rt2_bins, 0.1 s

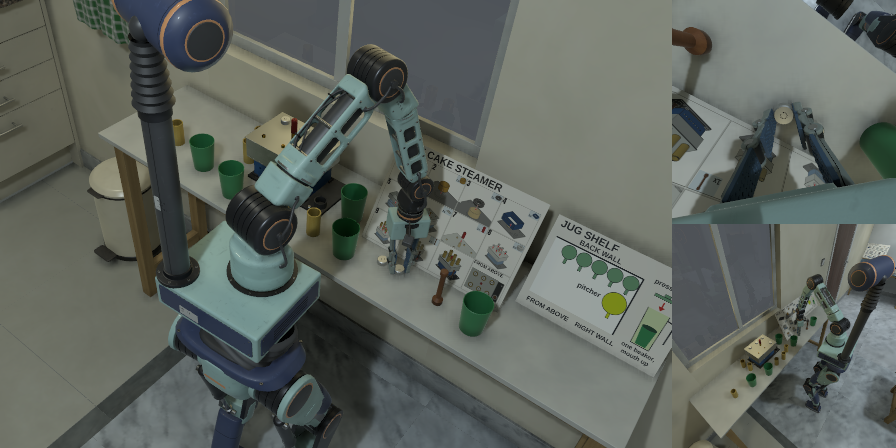R 420 -145 25, -1 0 -100, -69 73 1, 27. Base. Camera -721 -611 1308, 63 37 -69, 56 -83 6

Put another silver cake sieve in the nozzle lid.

0 129 131 140 128 128 128 255 128 128 128
